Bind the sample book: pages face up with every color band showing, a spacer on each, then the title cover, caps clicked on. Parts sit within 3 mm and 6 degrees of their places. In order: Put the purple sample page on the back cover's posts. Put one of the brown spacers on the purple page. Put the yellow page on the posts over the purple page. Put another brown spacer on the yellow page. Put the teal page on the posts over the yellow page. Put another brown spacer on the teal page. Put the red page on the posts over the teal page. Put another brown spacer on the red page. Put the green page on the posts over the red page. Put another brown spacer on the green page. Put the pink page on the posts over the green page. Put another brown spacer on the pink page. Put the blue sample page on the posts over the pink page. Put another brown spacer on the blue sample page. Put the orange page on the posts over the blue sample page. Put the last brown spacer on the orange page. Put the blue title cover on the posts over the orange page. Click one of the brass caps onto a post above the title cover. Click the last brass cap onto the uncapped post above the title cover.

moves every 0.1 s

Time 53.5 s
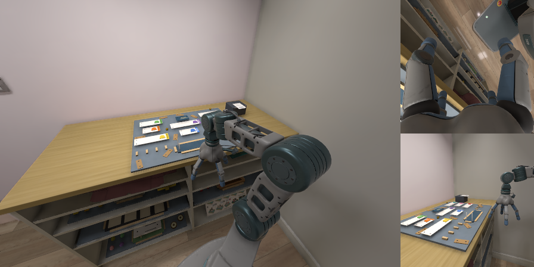C534 R510627361500600500414500449161t500407658i593500658m500593658r407500658e546551300 E470535

hold
R500497500
R500490500e500491500
R500482500e500482500
R500476500e500477500
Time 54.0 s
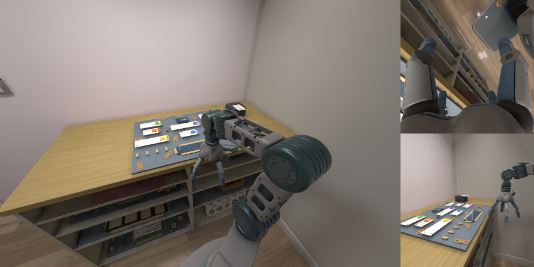C534 R510626361500600500414500449161t500407658i593500658m500593658r407500658e546552300 E470535

R500474500e500478500
R500476500e500479500
R500480500e500479500
R500487500e499479501
hold
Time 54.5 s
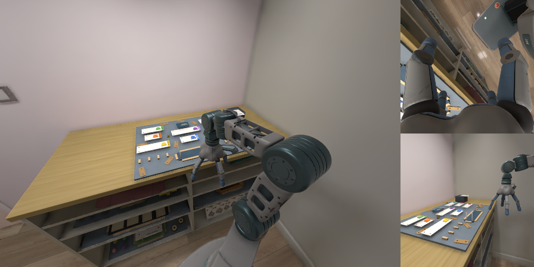C534 R510626361500600500414500450161t500407658i593500658m500593658r407500658e546551300 E470535

hold
hold
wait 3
Ri504500498r496500498
Ri513500493r487500493
Ri519500489r481500489
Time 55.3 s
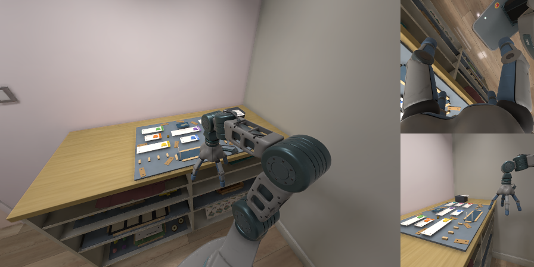C534 R510627361500600500414500449161t500407658i597500656m500593658r403500656e546551300 E470535

Ri521500488r479500488
Ri517500489r483500489
Ri511500492r489500492
Ri508500493r491500493
hold
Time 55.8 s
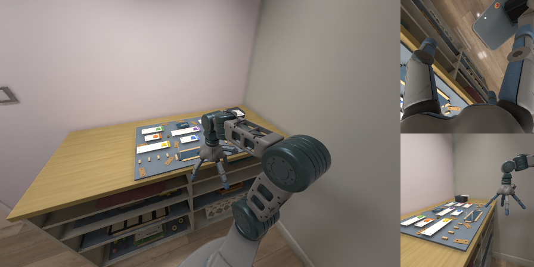C534 R510627361500600500414500449161t500407658i620500641m500593658r380500641e546551300 E470535

R500500500500501500500t500503500m500497500
R500499500500512500500t500512500i502500498m500488500
R500499500500527500500i501500499
R500499500500535500500t500511500m500489500
R500498500500537500500t500511499m500490499
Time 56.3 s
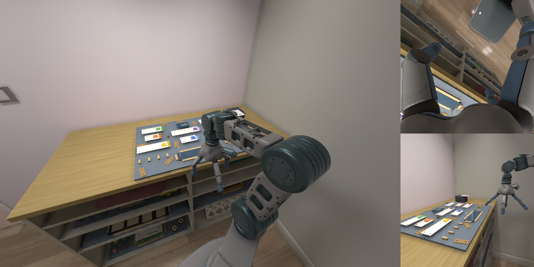C534 R510627361500600500404500473146t500418658i624500638m500583658r376500638e546551300 E470535

R500498500500537500500t500511500m500489500
R500498500500537500500t500511500m500489500
R500499500500537500500t500512500m500489500
R500499500500537500500t500512500m500489500
R500498500500536500500t500511500m500489500
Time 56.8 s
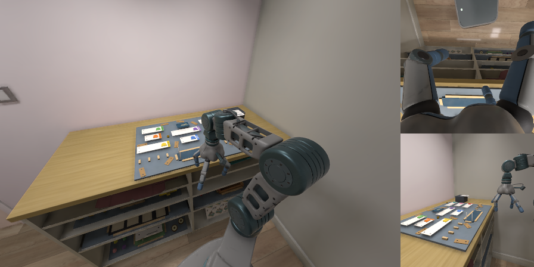C534 R510626361500600500411500546110t500437658i624500638m500566658r376500638e544551299 E470535

R500498500500536500500t500512500m500489500
R500499500500537500500t500512500m500489500e500500500
R500499500499537500500t500512500m500488500
R500498500500537501500t500512500m500488500
R499498500500537500500t500512500m500488500
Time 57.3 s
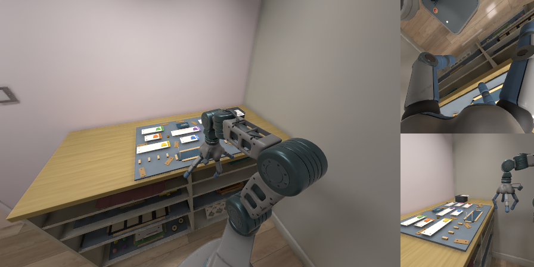C534 R510625361500600500460500592076t500455658i624500638m500550658r376500638e543552298 E470535

R500498500500537500500t500513500m500487500
R500499500500536500500t500513500m500487500
R500499500500524500500t500506500m500487500
R500499500500510500500t500505500m500492500
R500500500t500507498i499500501m500491497r501500501
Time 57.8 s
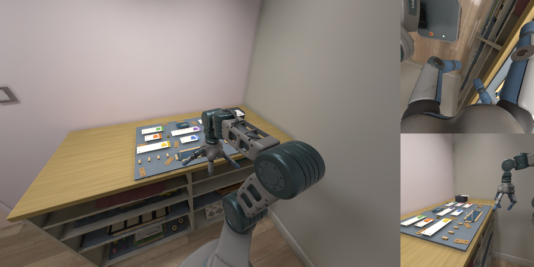C534 R510624361500600500508500600045t500469658i624500638m500534658r376500638e542552297 E470535

Rt500502500i501500500m500496500r501500500
Rt500505498i499500501m500490497r501500501
Rt500498501i501500500m500500501r500500499
Rm500501501
hold
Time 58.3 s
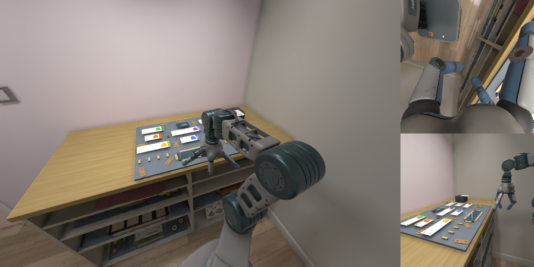C534 R510624361500600500508500600036t500473657i624500638m500527657r376500638e542552297 E470535

hold
B500500498
B502500490
B505500476
B508500461
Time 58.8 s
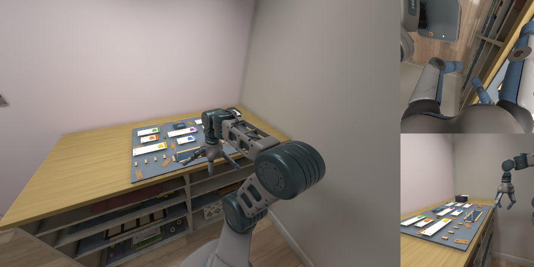C534 R510624361500600500508500600037t500472658i624500638m500528658r376500638e541552297 E470535

R501500501 B510500450
B512499441
R501500500 B514499433
B515499429
B515499427
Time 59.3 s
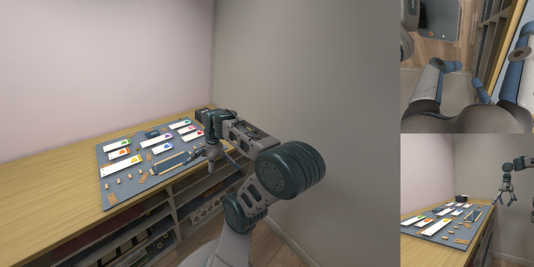C534 R510624361500600500508500600037t500472658i624500638m500528658r376500638e541552296 E470535

B515499427
B515499431
B513499437
B511499446
B509499457
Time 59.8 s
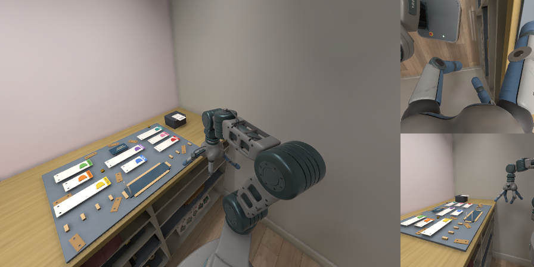C534 R510624361500600500508500600037t500472658i624500638m500528658r376500638e541552297 E470535

B507500470
B504500483
hold
R499499499
hold
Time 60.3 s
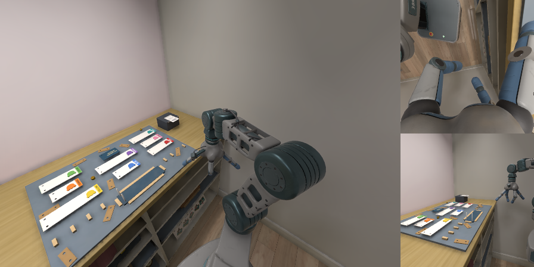C534 R510624361500600500508500600037t500472658i624500638m500528658r376500638e542552297 E470535

R499500500
hold
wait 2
B506500506
B517500519
B531501535
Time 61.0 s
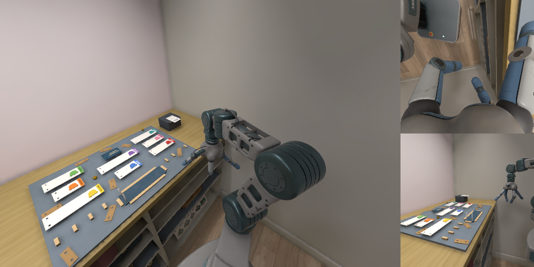C534 R509624361500600500508500600037t500472658i624500638m500528658r376500638e541552297 E470535

R498501502 B543502549
R498500501 B552503558
B557503562
B559503563
R499500500 B556503561
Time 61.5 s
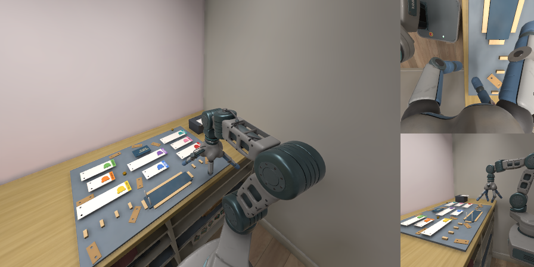C534 R509624361500600500508500600037t500472658i624500638m500528658r376500638e539552300 E470535

B550503556
B542502545
B530501530
R502500499 B516501515
hold
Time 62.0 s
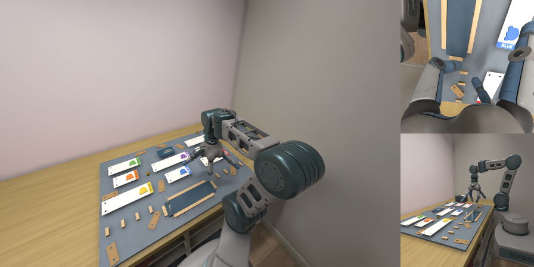C535 R510624361500600500508500600037t500472658i624500638m500528658r376500638e542552296 E470535

hold
hold
hold
hold
hold
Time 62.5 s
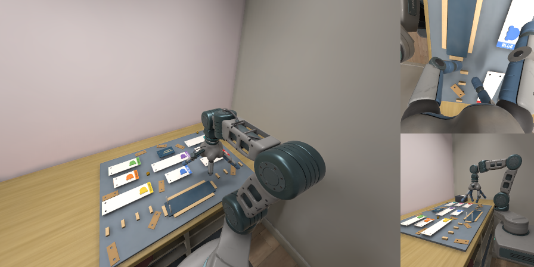C534 R510624361500600500508500600037t500472658i624500638m500528658r376500638e542552297 E470535

B500500500 E506508
E523530
E542556
E552570
E545561
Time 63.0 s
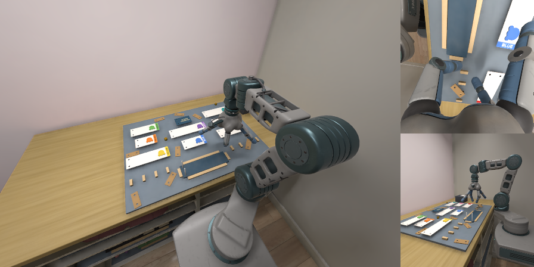C547 R532619360500600500525500597037t500472658i624500638m500528658r376500638e553547291 E480548

hold
hold
hold
hold
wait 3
R495500499500498500500
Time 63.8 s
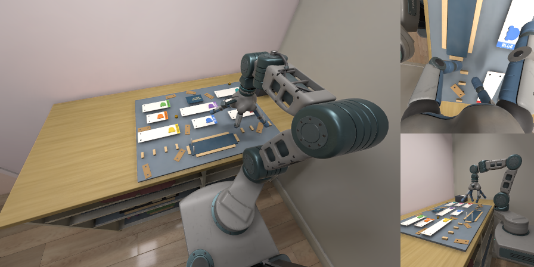C553 R541617359500600500532500595037t500472658i624500638m500528658r376500638e557545289 E483553

R488499498500496500500
R478498497500492500500
R470498496500489500500
R462498495500486500500
R456498494500485500500
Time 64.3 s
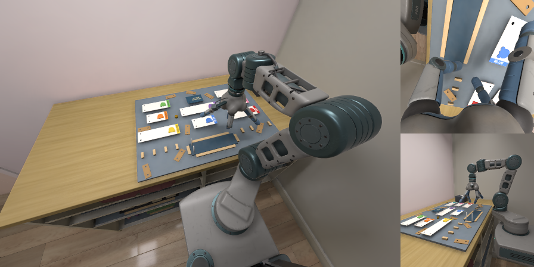C553 R528617357500600500516500599037t500472658i624500638m500528658r376500638e556546291 E483553

R453498493500484500500
R453498493499483501500
R453499493499483501500
R455499494500483501500
R459499494500485500500
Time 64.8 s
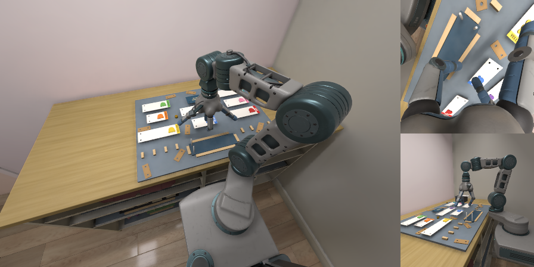C553 R506616354500600500489500599037t500472658i624500638m500528658r376500638e551545300 E483553

R466500495500488500500
R475500497500491501500
R500500501500500500500
R499500500
hold
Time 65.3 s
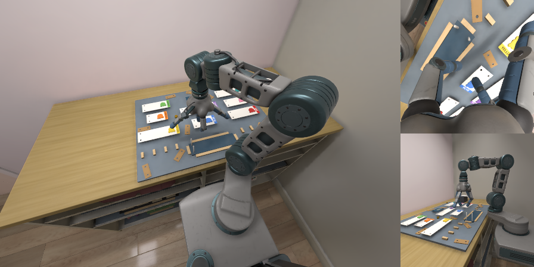C553 R498616353501600500478500598037t500472658i624500638m500528658r376500638e548545303 E483553

hold
hold
B499500500
B491500500
B481500500
B477500501
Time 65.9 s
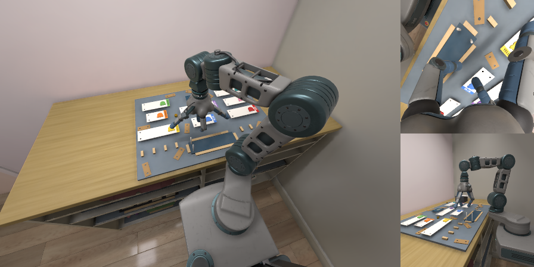C553 R498616353501600500478500598037t500472658i624500638m500528658r376500638e549545302 E483553

B485500501
hold
hold
hold
hold
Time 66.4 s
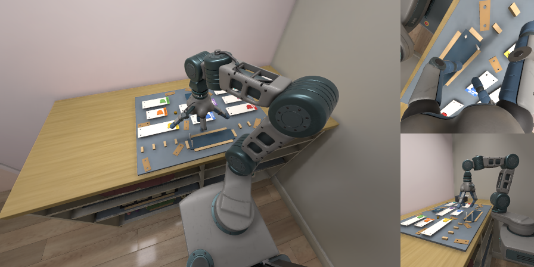C553 R498616353501600500478500598037t500472658i624500638m500528658r376500638e549545302 E483553

hold
hold
hold
R500494501t500498500m500502500
R499490503t500493500m500507500
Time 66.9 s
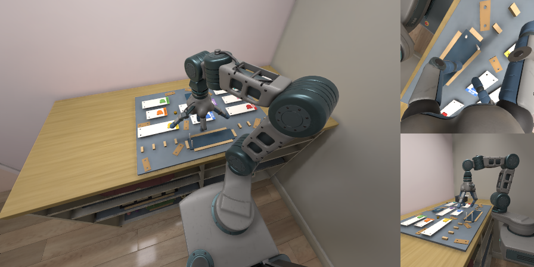C553 R498615353501600500479500598037t500472658i624500638m500528658r376500638e548545302 E483553

R496493513
R492499525
R488506538500499500500
R486512547500498500500
R485516552501497500500
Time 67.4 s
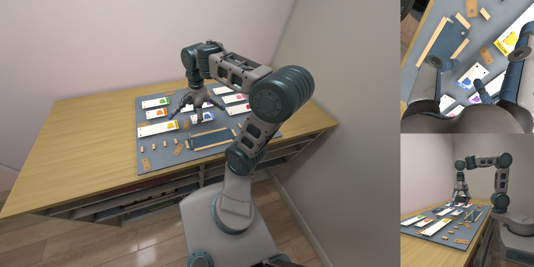C553 R493615368501600499477501597051t500465658i624500638m500535658r376500638e538543313 E483553

R483517554501497501500
R483517555501498501500
R483518555501498501500
R485518549
R487516541501498500500
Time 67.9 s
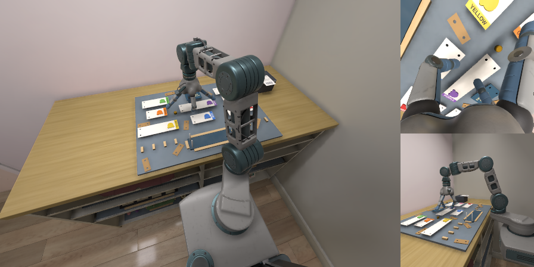C553 R485624396500600499473501596051t500465658i624500638m500535658r376500638e522549335 E483553

R491513529
R494510518
R497505508502499501500
hold
R500500500501500500500
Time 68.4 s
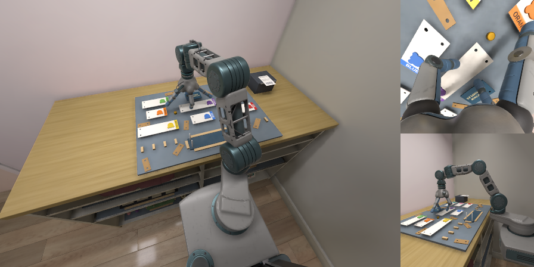C553 R482629404500600500471500596051t500465658i624500638m500535658r376500638e517553342 E483553

hold
hold
hold
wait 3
R504503501
R508507502
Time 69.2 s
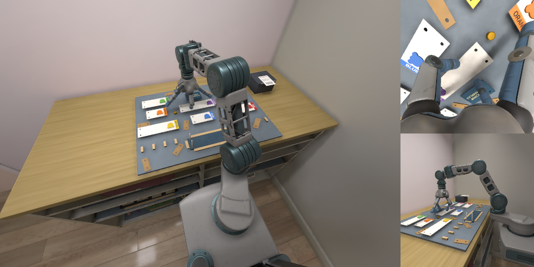C553 R483629405500600500472500596051t500465658i624500638m500535658r376500638e517553342 E483553

R507510502
R502511501
R499507500
R500503499
hold
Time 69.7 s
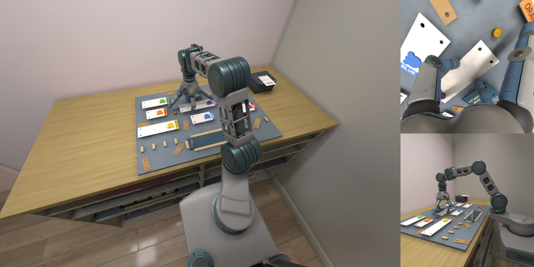C553 R484633405500600500472500596051t500465658i624500638m500535658r376500638e518553343 E483553

Rt500506500m500494500
hold
Rt500506500m500494500
Rt500501499m500498499
Rt500503499i498500502m500495498r502500502
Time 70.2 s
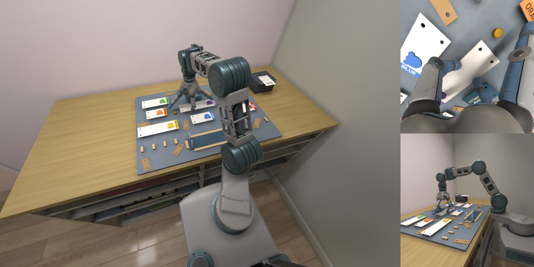C553 R485633405500600500472500596043t500470658i624500638m500531658r376500638e518553343 E483553

Ri497500503r503500503
Rt500503499i496500504r504500504
hold
hold
R500491500
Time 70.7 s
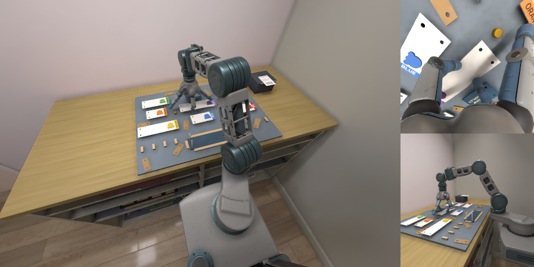C553 R485633405500600500472500596042t500470658i620500641m500531658r380500642e518553343 E483553

R500482498i499500501r501500501
R503471490
R506466479
R510472461
R514484447e530484458
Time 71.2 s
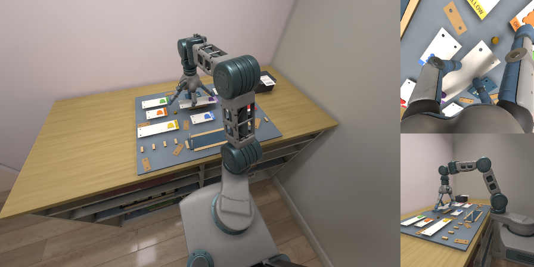C553 R487620396500600501472499596042t500470657i619500642m500531658r381500642e523548333 E483553

R517493439
R519498436
R517500435
R517500435
R517501440
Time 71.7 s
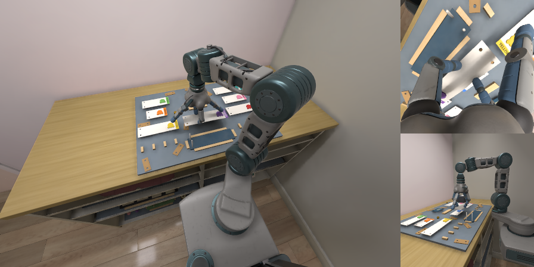C553 R496618363500600501472499596042t500470657i619500642m500531658r381500643e543543308 E483553

R515503447
R510505462
R506506476
R503504489
R501502496
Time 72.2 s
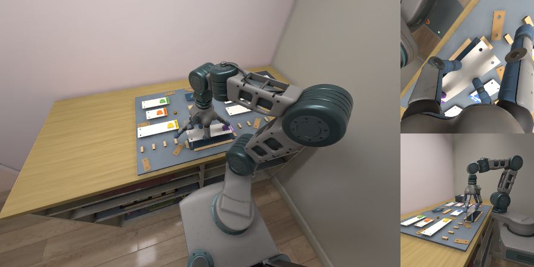C553 R501620345500600501472499596042t500470657i619500642m500531658r381500643e555547298 E483553

hold
hold
hold
R500502500
R500504500
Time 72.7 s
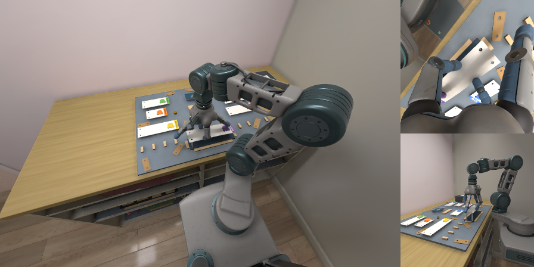C553 R501621345500600500472500596042t500470657i619500642m500531658r381500643e555547298 E483553

R500506500
R500506500
hold
hold
hold
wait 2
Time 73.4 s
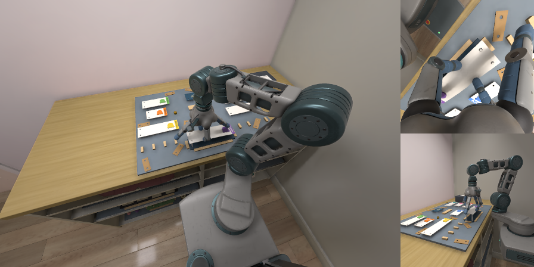C553 R501623345500600500472500596042t500470657i619500642m500531658r381500643e554546298 E483553

R500504500
R500508500
R500513500
R500515500
R500516500
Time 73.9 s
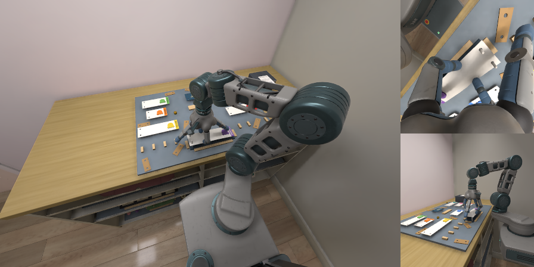C553 R501629345500600500472500596042t500470657i619500642m500531658r381500643e553546299 E483553

R500516500
R500514500
R500510500
R500505500t500500499i501500499m500498499r499500499
Rt500497500i503500497m500501500r497500497
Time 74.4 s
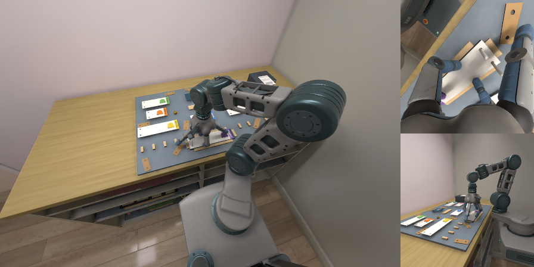C553 R501634345500600500472500596042t500470657i620500642m500531658r381500642e552546300 E483553

Rt500495500i505500496m500504500r495500496
hold
hold
hold
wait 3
R500491500t500512500m500487500
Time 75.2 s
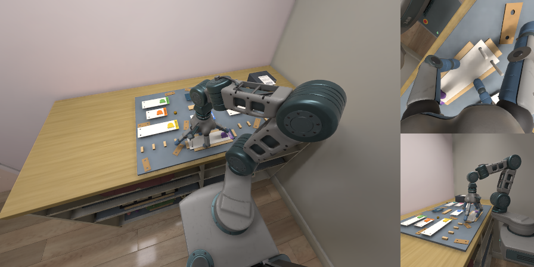C553 R501634345500600500472500596051t500465657i624500638m500535658r376500639e552546300 E483553

R498481499
R490470496t500512500m500487500
R481464493500497500500t500503500m500497499
R470471488499487500500t500503499i498500501m500495498r501500501
R461483484499475500500t500505500i500500499m500495500r500500499
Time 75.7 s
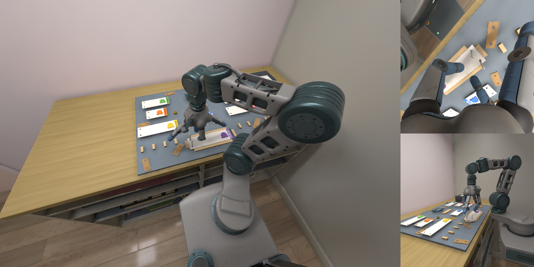C553 R493620342500600500464500593026t500478657i624500639m500522657r376500639e552546301 E483553

R457495483500466500500i501500499m500496500
R459505484500461500500m500497501r499500499
R465517486500459500500t500502499i500500501m500496499r501500501
R471525489499463500500t500501500i500500501m500499500r499500500
R483526493499477500500
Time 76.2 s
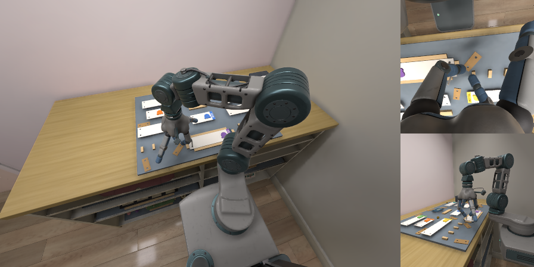C553 R474624335501600500414501551014t500483657i624500638m500516657r377500639e539544309 E483553

R493522497500492501500
R499512499
hold
R500500500
R501500500500500500500
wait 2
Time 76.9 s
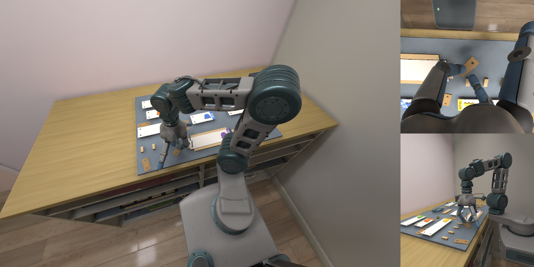C553 R472630334500600500410500544015t500483658i624500638m500517657r376500638e536544310 E483553

hold
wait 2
R500506500
R500511500
R500513500
R500512500
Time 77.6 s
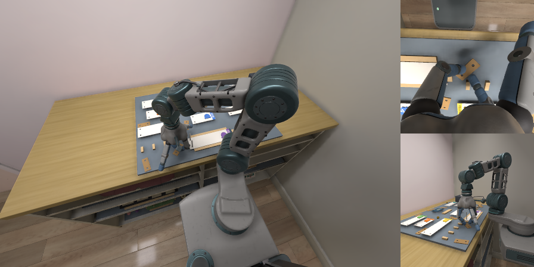C553 R472634334500600500410500544015t500483658i624500638m500517657r376500638e535544311 E483553

R500507500
hold
hold
Rt500505500m500496500
hold
Rt500505500m500495500
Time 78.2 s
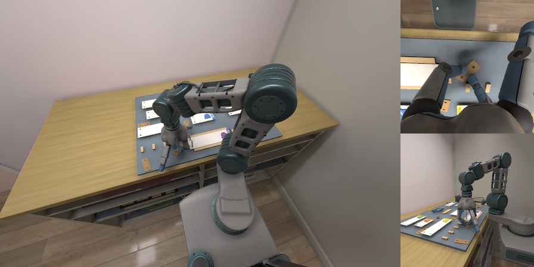C553 R472636334500600500410500544008t500487658i624500638m500514657r376500638e535544311 E483553

Rt500505500m500495500
Rt500501499m500499499
Rt500503498i498500501m500495497r502500502
Ri496500503r504500504
Ri495500505r505500505
Ri494500505r505500504
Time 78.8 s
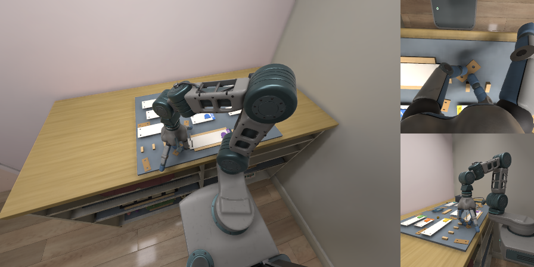C553 R472636334500600500410500544007t500488658i621500641m500514658r379500641e535544311 E483553

hold
Ri495500504r502500502
Ri495500504r505500504
R500497500
R500491500r502500502
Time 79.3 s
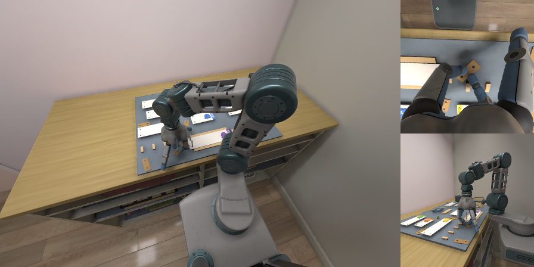C553 R472635334500600500410500544007t500488658i613500647m500514658r385500646e535544311 E483553

R501481501500494500500
R503470502500483500500
R508465504500474500500i501500499r498500499
R515467507500470500500
R523477511500469500500
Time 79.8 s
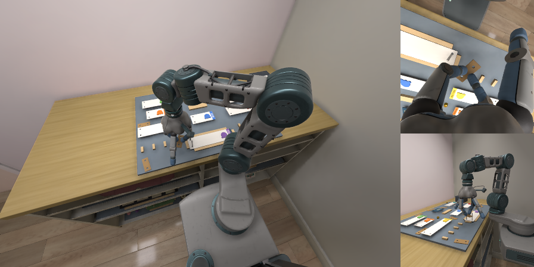C553 R477619336500600500400500507007t500488658i613500647m500514658r384500645e542544309 E483553

R530490515500469500500i498500501
R528499514500473499500
R520505510500481499500
R510506506500489499500
R504503502500495500500
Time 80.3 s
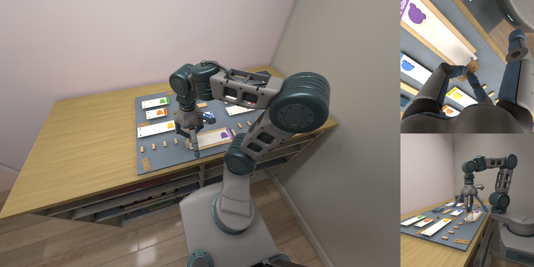C553 R487620341500600499404500471007t500488658i611500648m500514658r384500645e548545305 E483553

hold
hold
hold
R500501500
R500503500
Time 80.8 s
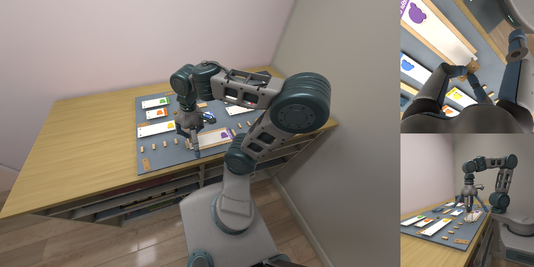C553 R487620341500600500404500471007t500488658i611500648m500514658r384500645e549545305 E483553

R500504500
R500505500
R500506500
R500506500
R500505500
